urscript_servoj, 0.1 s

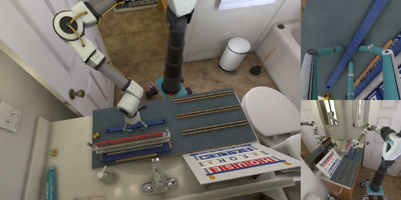R joints 73 76 -119 105 70 -49 54, 398 -490 29, 0 0 -100, 96 -28 0, 56, tips 0 -34 199, 30 18 199, -30 17 199. Torso joints 538. Base. Camera 737 -507 945, -45 16 -88, 42 90 -5
servoj([1.2784, 1.3212, -2.0687, 1.8356, 1.2226, -0.8565, 0.9481])
rq_move(174)
set_thumb([0.000, -0.034, 0.199])
set_index([0.030, 0.018, 0.199])
set_middle([-0.030, 0.017, 0.199])
set_torso([0.538])
set_base([0.000, 0.000, 0.0000])

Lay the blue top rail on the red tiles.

servoj([1.2767, 1.3204, -2.0689, 1.8347, 1.2201, -0.8530, 0.9494])
rq_move(178)
set_thumb([0.000, -0.032, 0.199])
set_index([0.028, 0.017, 0.199])
set_middle([-0.027, 0.016, 0.199])
set_base([0.000, 0.000, -0.0002])
